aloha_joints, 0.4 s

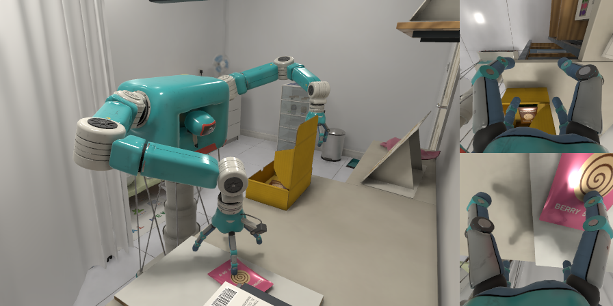R joints 71 68 -78 95 -82 75 -4, 464 -324 840, -10 11 -99, -72 -69 -1, 126, tips 0 -83 117, 85 0 116, 0 83 117, -83 0 117. L joints 97 80 -97 106 -77 75 87, 454 356 950, 2 0 -100, 71 71 2, 89, tips 0 51 123, 51 0 123, 0 -51 123, -51 0 123. Torso joints 403. Base. Camera 804 -855 1327, -51 79 -34, 84 55 2
[1.698, 1.392, -1.689, 1.853, -1.338, 1.302, 1.523, 0.70, 0.000, 0.051, 0.123, 0.051, 0.000, 0.123, 0.000, -0.051, 0.123, -0.051, 0.000, 0.123, 1.236, 1.185, -1.359, 1.659, -1.437, 1.309, -0.072, 1.00, 0.000, -0.083, 0.117, 0.085, 0.000, 0.116, 0.000, 0.083, 0.117, -0.083, 0.000, 0.117, 0.403, 0.000, 0.000, 0.000]

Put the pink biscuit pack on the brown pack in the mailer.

[1.698, 1.392, -1.689, 1.853, -1.339, 1.302, 1.524, 0.71, 0.000, 0.051, 0.123, 0.051, 0.000, 0.124, 0.000, -0.051, 0.124, -0.052, 0.000, 0.123, 1.195, 1.300, -1.356, 1.881, -1.462, 1.269, 0.032, 1.00, 0.000, -0.083, 0.116, 0.081, 0.000, 0.118, 0.000, 0.083, 0.116, -0.083, 0.000, 0.117, 0.403, 0.000, 0.000, 0.000]
